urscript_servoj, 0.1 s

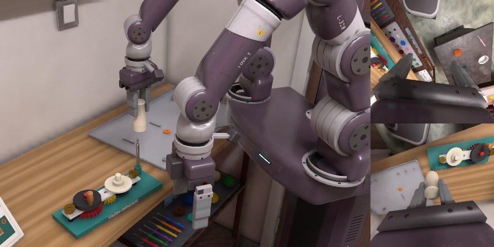R joints 9 0 32 108 -1 40 54, 369 -240 237, -1 -1 -100, 88 48 -2, 32. L joints -4 15 9 122 0 35 4, 378 169 233, 0 0 -100, 0 100 0, 94. Torso joints 731. Base. Camera 623 717 743, -33 -81 -48, -93 36 5
servoj([0.1526, 0.0084, 0.5567, 1.8902, -0.0240, 0.6936, 0.9349]) # right
rq_move(167) # right
servoj([-0.0642, 0.2597, 0.1498, 2.1281, -0.0034, 0.6045, 0.0669]) # left
rq_move(0) # left
set_torso([0.731])
set_base([0.000, 0.000, 0.0000])

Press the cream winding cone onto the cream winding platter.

servoj([0.0351, 0.1107, 0.4971, 1.7476, 0.0015, 0.7846, 1.0413]) # right
rq_move(196) # right
servoj([-0.0632, 0.2605, 0.1496, 2.1272, -0.0013, 0.6055, 0.0643]) # left
set_base([0.000, 0.000, 0.0004])
